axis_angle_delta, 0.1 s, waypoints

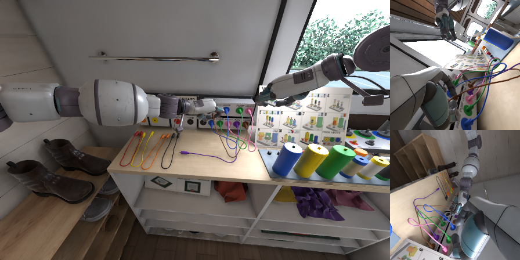R 708 -279 253, 64 -6 -77, 9 100 -1, 14, tips 24 34 133, 26 82 135, 8 55 93. L 834 -93 129, 54 -43 -72, -3 85 -53, 0, tips 22 -45 132, 30 -72 135, 9 -56 78. Base. Head 0 35. Camera 263 0 455, 81 0 -58, 0 -100 0

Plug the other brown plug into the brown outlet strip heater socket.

right position: 0.1 0.1 -0.1; gripper: 1.4; thumb: 0.1 -0.1 0.0; index: 0.0 0.0 -0.1; middle: 0.0 0.0 0.0
left position: 1.0 -2.0 0.5; rotation: -0.49 0.15 -0.86 9.7; thumb: 0.4 -1.6 -0.8; index: 0.0 1.7 -1.1; middle: 0.0 0.1 0.1
base: 0.0 0.0 0.0
head: 0.4 0.2
